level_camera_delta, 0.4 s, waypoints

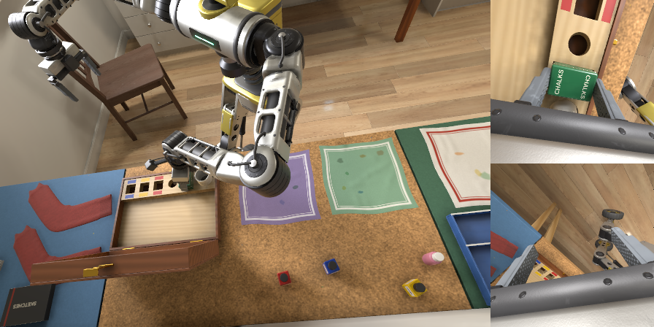R -623 522 630, 0 100 0, 40 0 92, 110. L -327 737 362, -26 96 -2, -8 0 100, 61. Base. Camera 793, -14 87 47, 99 16 0

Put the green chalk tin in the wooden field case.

R500500500 L501501499500500500515 B500500500
